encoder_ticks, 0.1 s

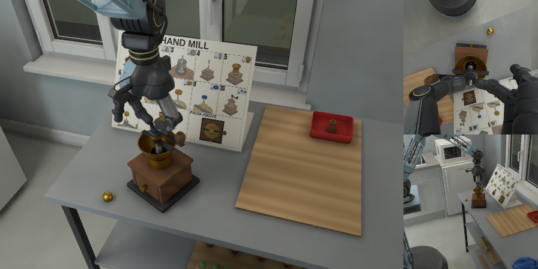R joints 8 26 10 105 -5 50 -66, 694 3 211, 0 0 -100, 33 94 1, 16, tips 0 -21 158, 30 94 176, 0 18 161, -30 107 171. Torso joints 520. Base. Camera 107 -351 769, 70 28 -66, 35 -94 -3
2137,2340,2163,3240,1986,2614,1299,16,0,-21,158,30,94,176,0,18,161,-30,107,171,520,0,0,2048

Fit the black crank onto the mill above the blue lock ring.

2136,2343,2163,3240,1985,2611,1300,1,0,-15,155,30,94,176,0,9,156,-30,107,171,520,0,0,2048
